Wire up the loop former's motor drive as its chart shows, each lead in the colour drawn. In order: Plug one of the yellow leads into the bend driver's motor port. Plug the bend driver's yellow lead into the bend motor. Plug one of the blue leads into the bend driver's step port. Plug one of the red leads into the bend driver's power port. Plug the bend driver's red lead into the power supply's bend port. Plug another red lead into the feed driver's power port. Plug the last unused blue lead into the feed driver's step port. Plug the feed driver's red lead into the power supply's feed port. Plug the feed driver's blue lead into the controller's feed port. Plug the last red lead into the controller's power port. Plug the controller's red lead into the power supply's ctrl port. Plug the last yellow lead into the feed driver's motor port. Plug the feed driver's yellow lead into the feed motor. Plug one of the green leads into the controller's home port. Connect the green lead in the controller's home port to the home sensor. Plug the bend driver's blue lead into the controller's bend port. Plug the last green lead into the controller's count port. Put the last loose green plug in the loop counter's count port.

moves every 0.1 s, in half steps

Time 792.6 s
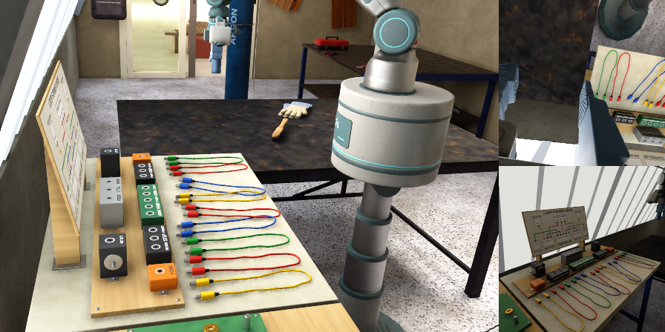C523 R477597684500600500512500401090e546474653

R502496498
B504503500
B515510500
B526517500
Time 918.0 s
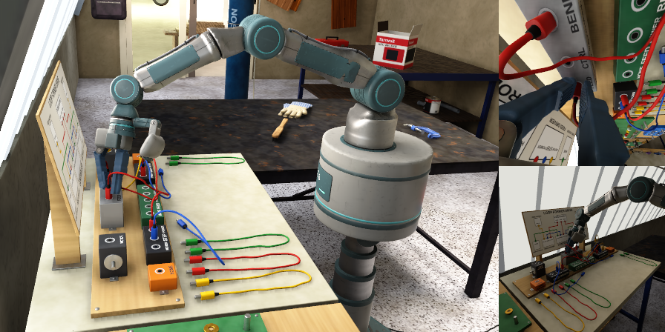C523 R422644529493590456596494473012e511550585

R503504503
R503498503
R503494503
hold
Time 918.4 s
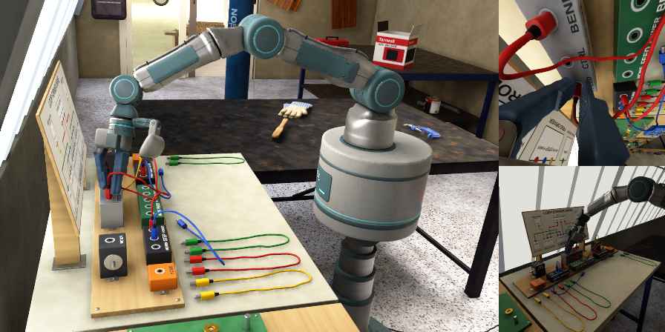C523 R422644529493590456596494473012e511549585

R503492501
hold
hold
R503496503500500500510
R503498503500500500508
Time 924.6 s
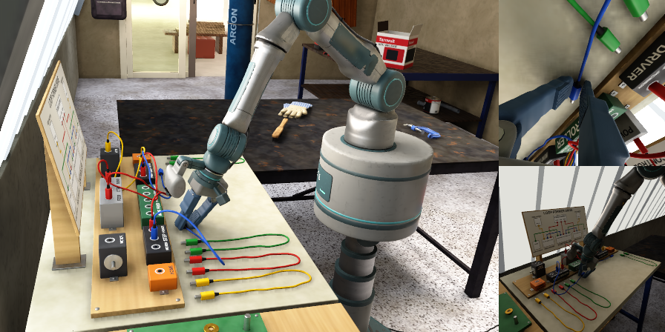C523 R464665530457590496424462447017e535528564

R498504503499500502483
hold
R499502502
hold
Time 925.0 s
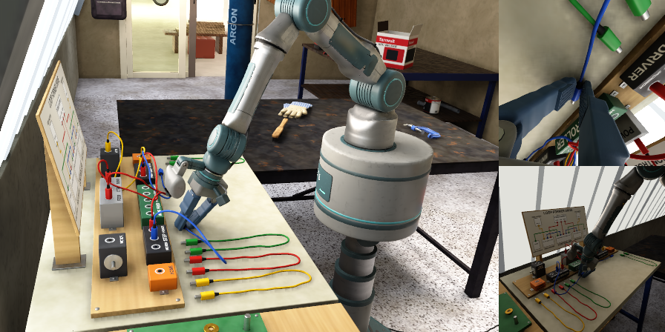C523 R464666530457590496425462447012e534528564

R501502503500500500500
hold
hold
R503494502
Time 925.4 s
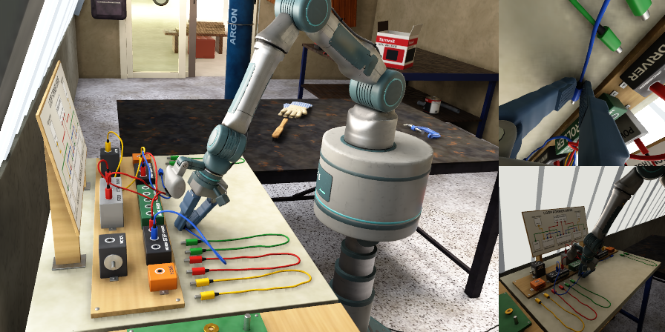C523 R464666530457590496425462447011e534528564

R508486502
R518468506500502500500
R525452508499506502500
R526444506498514503500
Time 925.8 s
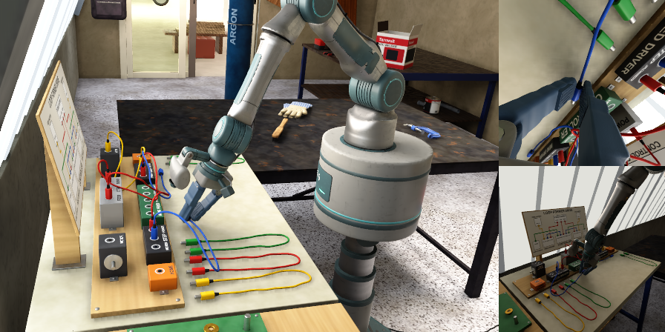C523 R467658531456590497423461450012e538523565

R524448507497526505500
R514454507494538508500
R505460509492548514500
R497464508487556519500
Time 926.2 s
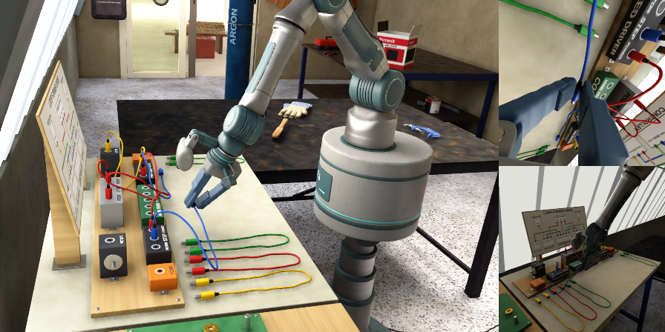C523 R469649532450586506415452478011e545517565

R492466506484558523500
R487466507483558526500
R484466508480556530500
R483464508478554533500
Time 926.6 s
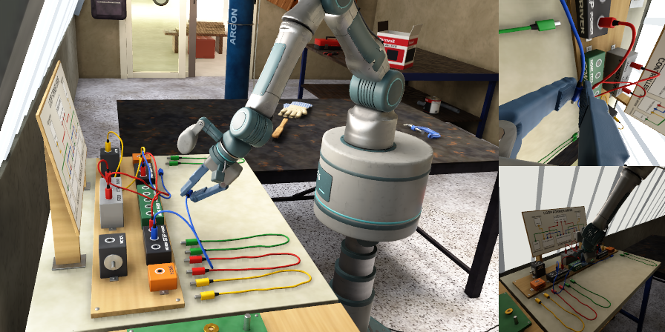C523 R466642533439577518426436521012e548517562

R481464508475552535500
R479466507473548537500
R477470506470546540500
R476470506468542541500
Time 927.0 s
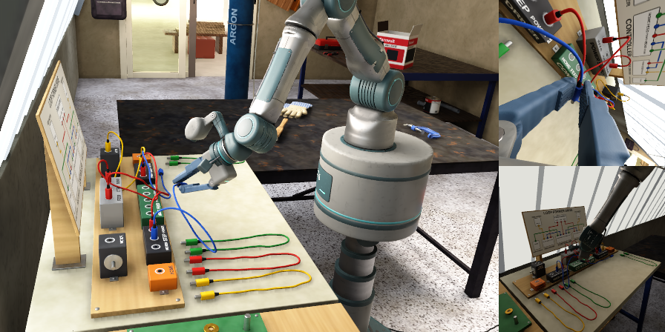C523 R461636534427563527460429558012e549519558

R478470507466540542500
R479474506465538543500
R478478506463534543500
R479480507461530546500
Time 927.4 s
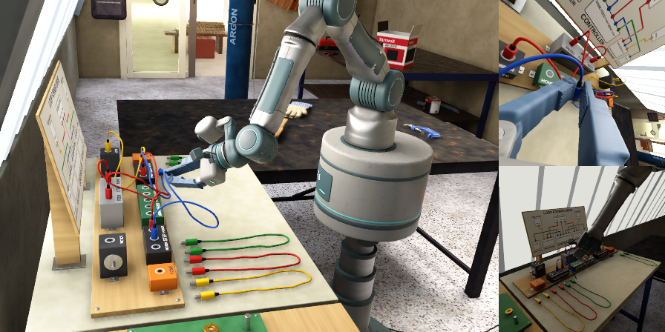C523 R456631535418547534500442582012e548523555

R481484507458528545500
R482488507457524545500
R484494506457520546500
R484502507461516542500
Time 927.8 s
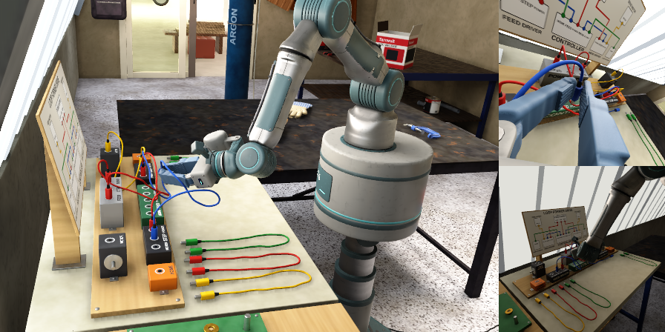C523 R452630536411529536530476592011e545530551

R483512508465512535500
R478528510474508526500
R477540512484504515500
R477544512494500506500
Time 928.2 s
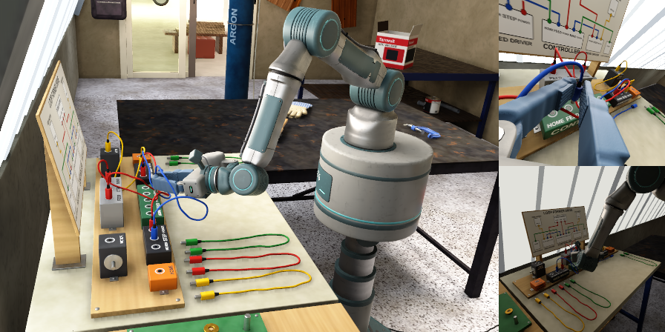C523 R447637538409521537537497593011e539540548

R480542512
R486530509
R493516507
R499504504
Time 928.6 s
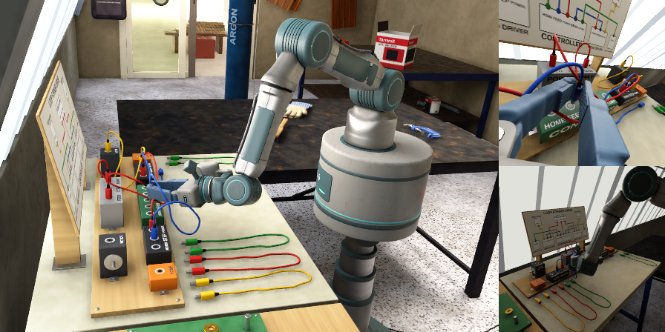C523 R444643539409520536537497593011e536546547

R500498502
hold
hold
hold
R500508502496500503500
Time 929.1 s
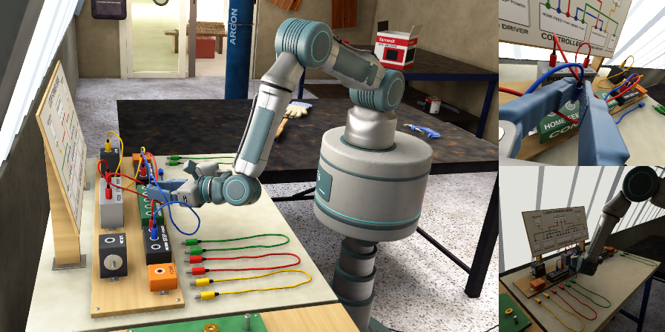C523 R444643539409520536537498593011e535547547

R498516502493500504500
R497516503
R497508503
R498504505
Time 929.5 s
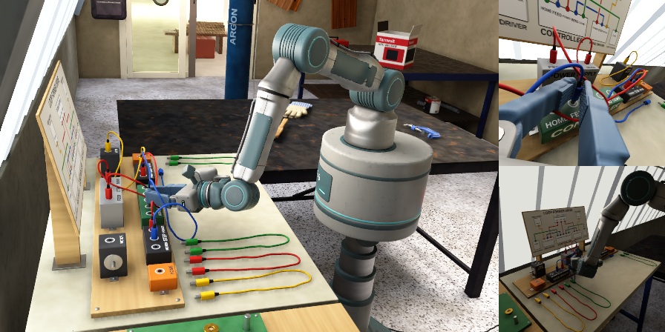C523 R442647539409520536537501593011e534550547

R498502505
R500504504
R503508501
hold
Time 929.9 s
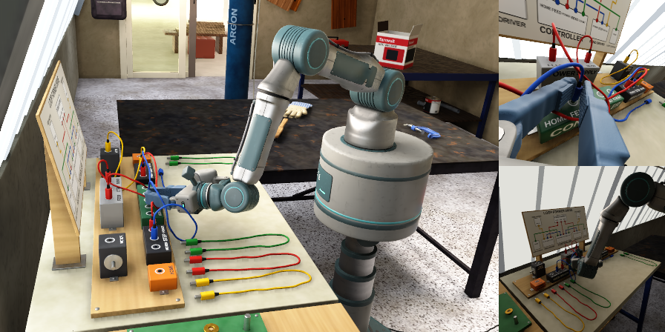C523 R442648539409520536537501593011e534551547

hold
hold
R501508502
R501514502
R501516502
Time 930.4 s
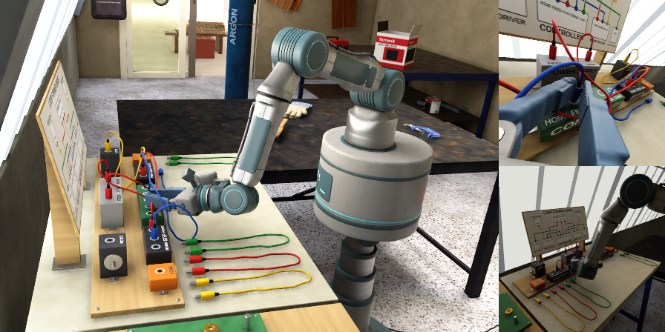C523 R442649539409519536537501593011e533552546

R501518502
R501518502
R501512502
R501514502
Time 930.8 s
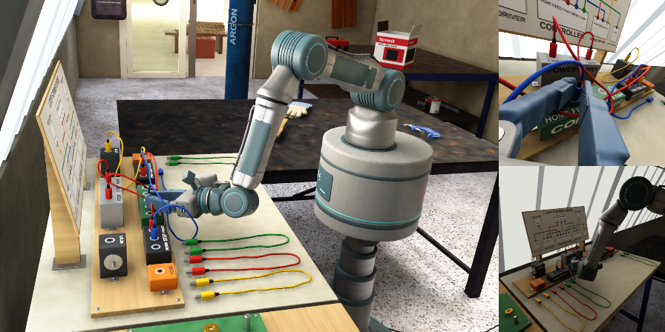C523 R442650539409519536537501593011e533554546

R501512502
R501506502
R501500502
R501498502
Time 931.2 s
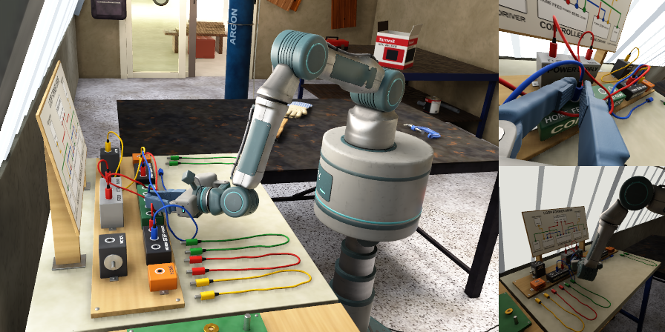C523 R442650539409520536537500593011e533553546

R501494502
hold
hold
R501502502
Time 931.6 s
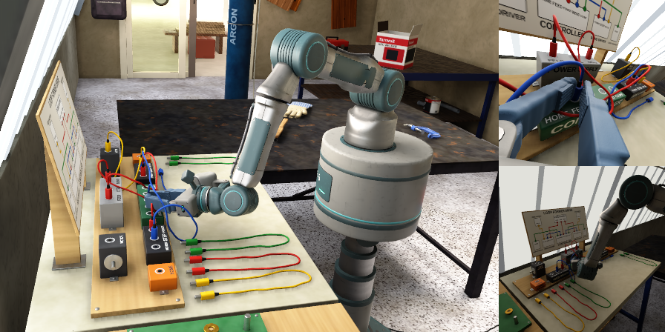C523 R442650539409520536537500593011e533553546

R501510502
R501512502
R501512502500500500510
R501508502499500498506
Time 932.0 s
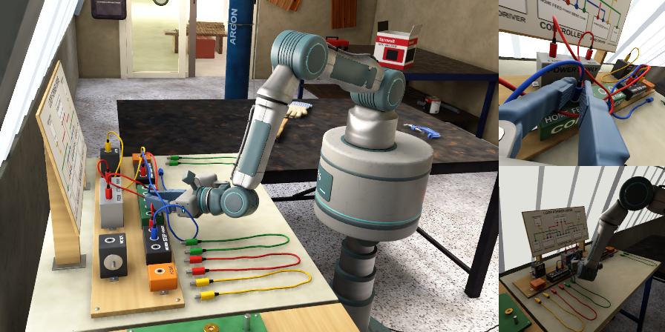C523 R442650539409519536537501593011e533554546

R501504502499500498509
hold
hold
hold
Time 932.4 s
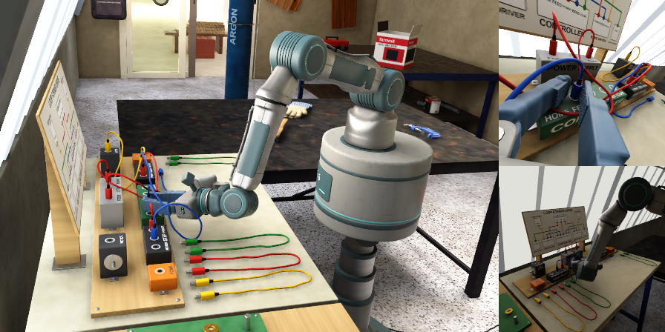C523 R442651540409520536537501593020e533554546

hold
hold
R509490501
R519482499
R536470494
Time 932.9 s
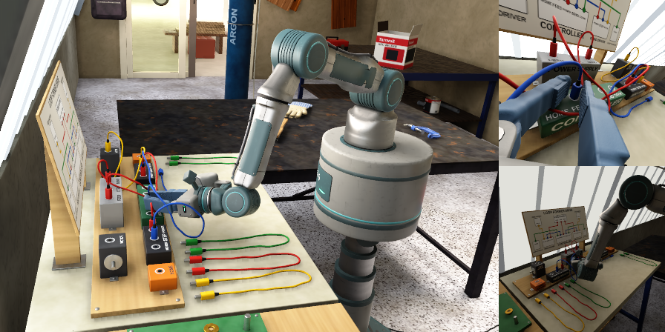C523 R443650539409520536537501593020e534552546

R551456487
R560442479499498498500
R565432473499494496504
R563424468497488497500
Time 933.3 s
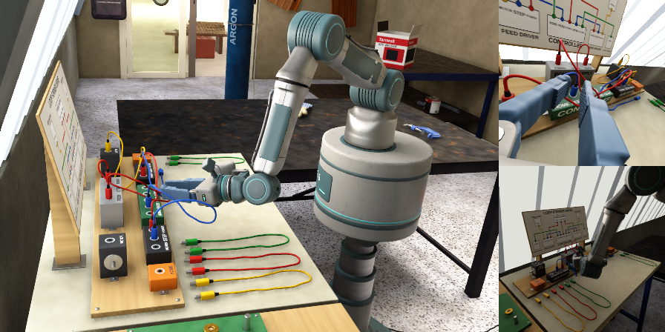C523 R456638534408521533534501594021e543540544

R560420460496482495500
R561424443495476493500
R561434428494472494500
R560456414494470493500
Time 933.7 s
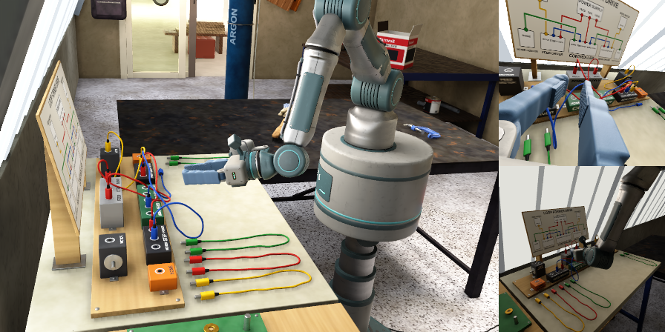C523 R469623522405526516517503598024e557522548

R557478404495468491500
R552504399498468490500
R546528403500470490500
R536554413503474490500
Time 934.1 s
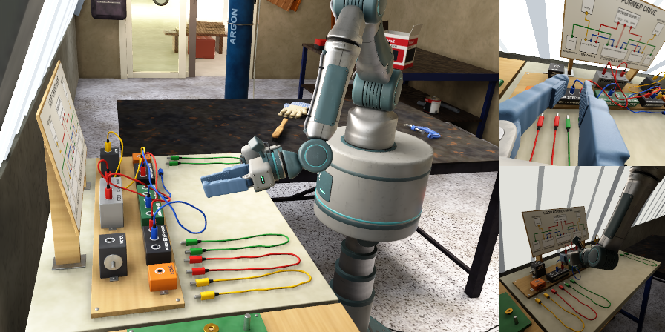C523 R481623500406532494495504600024e565520546

R527574427503476488500
R515584446506480488500
R507578464505486488500
R503558482503492492500
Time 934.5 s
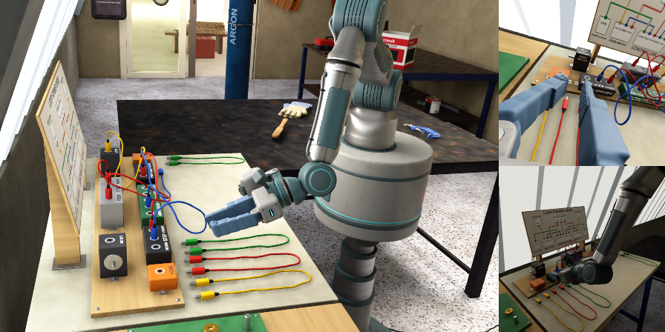C523 R484640487410541483481501598024e563530538

R501534494503496496500
hold
R502502502500498498500
hold
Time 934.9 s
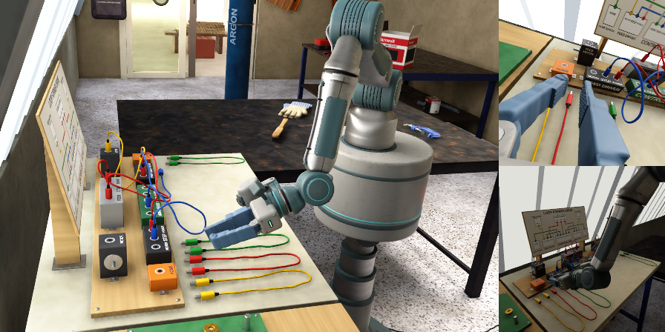C523 R484645486411542481480500598024e562533536

hold
R501524502
R502552500498498500500
R494562499
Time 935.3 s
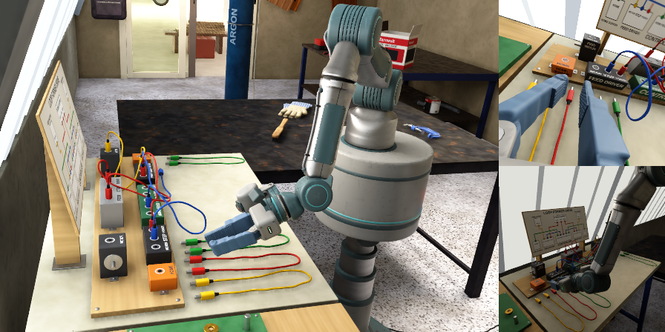C523 R484651486412543481479500598024e561537534

R484552496
R480542496
R480532496
R485522495
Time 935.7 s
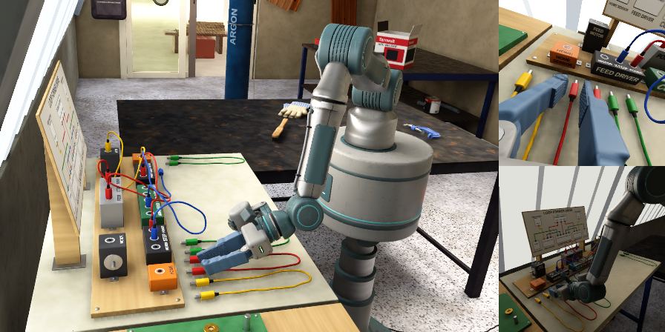C523 R481661485412543480478501598024e557547531

R489514495
R497506497
hold
R502500500500498500476
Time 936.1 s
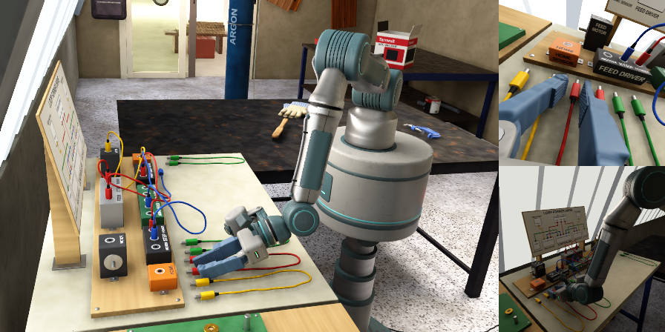C523 R478663484412543480478501598024e556550531

hold
hold
hold
hold
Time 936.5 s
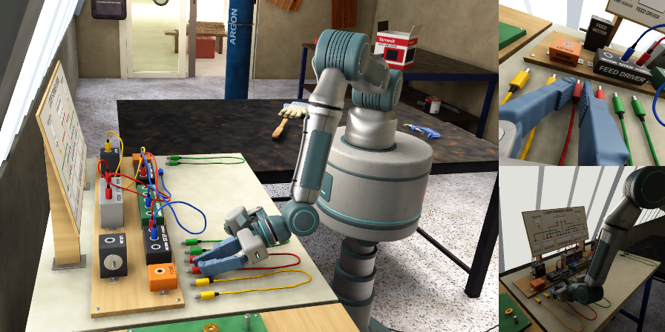C523 R478663484412542480478501597012e555550531

hold
hold
hold
R502494500
R502486500500498500500
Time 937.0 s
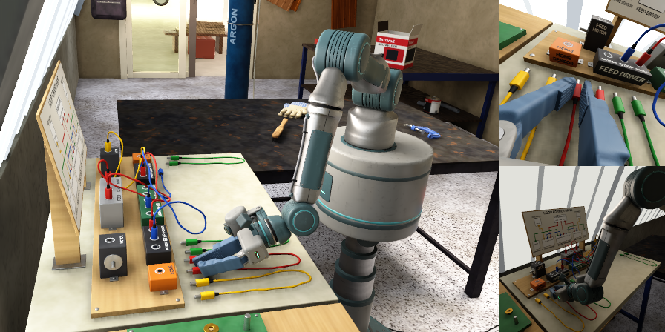C523 R479663483412543480478500597012e555549531

R501470502503494503500
R503456505509486504500
R505450506519474507500
R505448510527462513500
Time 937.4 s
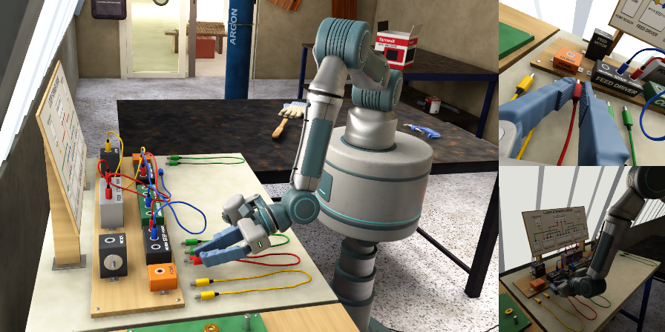C523 R479656484413542473467492594012e555542534

R503448515532452516500
R501448520533448520500
R495446528533446524500
R490444534532446526500
